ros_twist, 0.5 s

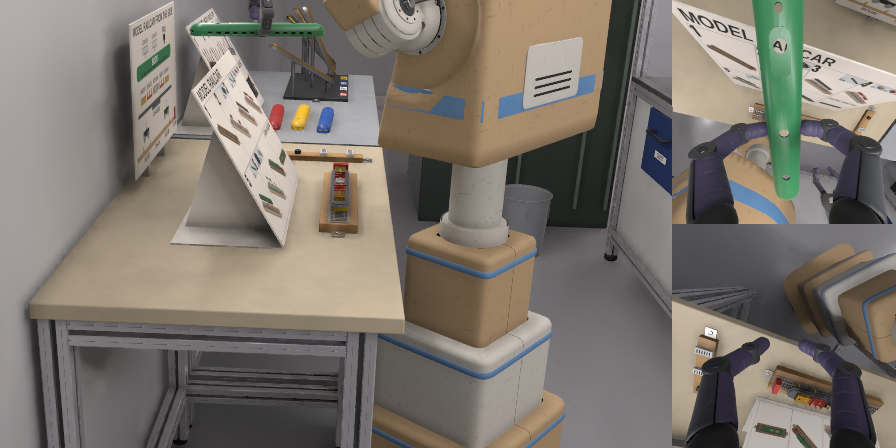R 267 -150 110, 0 0 -100, -87 50 0, 33, tips 0 -25 146, 0 25 146. L 327 240 330, 1 1 -100, 85 -53 1, 30, tips 0 24 129, 0 -23 130. Base. Camera -785 1328 548, 61 -72 -34, -75 -66 4

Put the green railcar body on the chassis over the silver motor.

right_twist: {linear: {x: 0.000, y: 0.000, z: 0.000}, angular: {x: 0.00, y: 0.00, z: 0.00}}
right_gripper: {position: 0.033}
right_thumb: {thumb_x: 0.000, thumb_y: 0.000, thumb_z: 0.000}
right_index: {index_x: 0.000, index_y: 0.000, index_z: 0.000}
left_twist: {linear: {x: -0.060, y: -0.114, z: -0.055}, angular: {x: 0.00, y: 0.00, z: -1.09}}
left_gripper: {position: 0.016}
left_thumb: {thumb_x: 0.000, thumb_y: 0.000, thumb_z: 0.000}
left_index: {index_x: 0.000, index_y: 0.000, index_z: 0.000}
cmd_vel: {linear: {x: 0.000, y: 0.000}, angular: {z: 0.000}}
